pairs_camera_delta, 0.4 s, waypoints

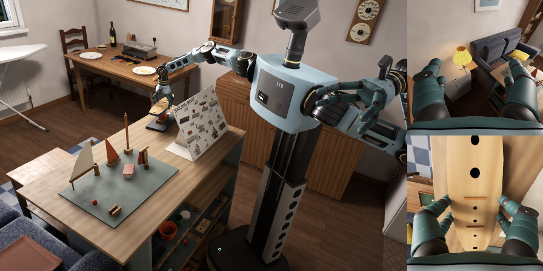R -249 -191 1738, -9 84 53, 95 23 -20, 72, tips 19 -44 131, 19 44 131, -19 46 131, -19 -46 131. L 322 -61 664, -89 42 -18, -40 -54 74, 112, tips 19 66 131, 19 -66 131, -19 -66 131, -19 66 131. Base. Camera 924, 8 -84 -54

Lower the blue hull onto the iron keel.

R: position x=+1 y=+7 z=+5 rotation rx=+0.1 ry=-0.1 rz=+0.0 grip=-15 thumb thumb_x=+0 thumb_y=+20 thumb_z=-2 index index_x=+1 index_y=-29 index_z=-4 middle middle_x=+1 middle_y=-31 middle_z=-4 ring ring_x=+1 ring_y=+30 ring_z=-3 | L: position x=+1 y=+1 z=+0 rotation rx=+0.1 ry=-0.1 rz=+0.1 | base forward=+0 left=+0 turn_left=+0.0
